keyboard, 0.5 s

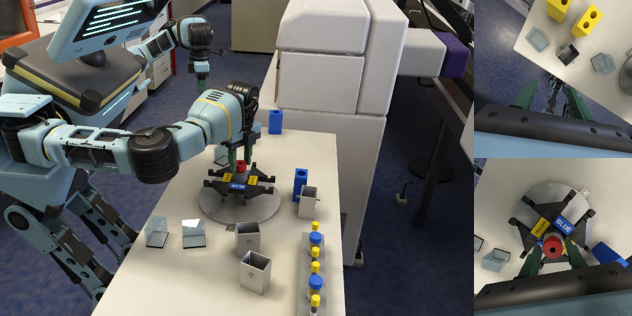R 17 597 957, 0 100 0, 74 0 67, 46. L -121 533 1337, 0 100 0, 18 0 -98, 59. Base. Camera 727, 1 52 86, 100 -1 0

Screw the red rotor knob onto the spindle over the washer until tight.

R> q57
